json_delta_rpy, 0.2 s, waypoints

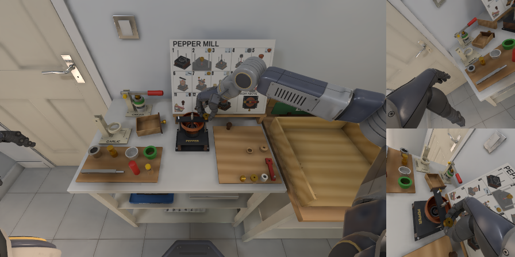R 550 -48 155, -1 0 -100, 68 73 -1, 17, tips 14 30 124, 24 61 126, 6 61 125, -10 40 59, -21 40 53. L 328 479 197, 0 0 -100, -100 0 0, 96, tips 15 12 123, 21 -106 124, 4 -106 125, -13 -107 122, -28 -104 102. Base. Head 0 49. Camera 111 1 579, 66 0 -75, 0 -100 0

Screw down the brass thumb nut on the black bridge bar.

{"right": {"position": {"x": 0.0, "y": 1.0, "z": 0.7}, "rotation": {"roll": 0.4, "pitch": 0.1, "yaw": -20.0}, "grip": 0.02, "thumb": {"thumb_x": 3.3, "thumb_y": 24.1, "thumb_z": -8.7}, "index": {"index_x": -2.2, "index_y": -13.4, "index_z": -4.8}, "middle": {"middle_x": -0.4, "middle_y": -9.6, "middle_z": -4.2}, "ring": {"ring_x": 0.0, "ring_y": 1.0, "ring_z": -2.0}, "little": {"little_x": 0.0, "little_y": 1.0, "little_z": -1.0}}, "left": {"position": {"x": -0.3, "y": -0.1, "z": 0.2}, "rotation": {"roll": 0.1, "pitch": -0.1, "yaw": 0.0}}, "head": {"pan": 0.2, "tilt": 0.0}}
